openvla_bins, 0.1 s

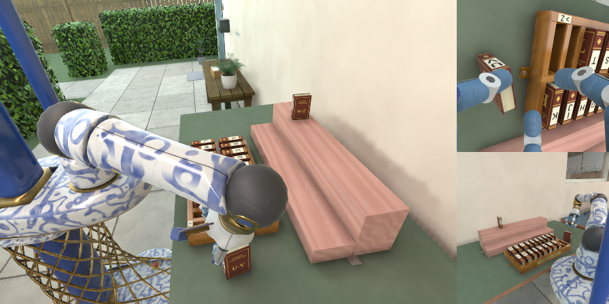R -15 167 501, -19 46 87, 23 -84 49, 44, tips 0 -30 146, 26 15 147, -26 15 146. Base. Camera 1430, -7 -84 -55

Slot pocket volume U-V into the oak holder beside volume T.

124 131 127 147 149 144 79 128 128 128 128 128 128 128 128 128 128 128 128
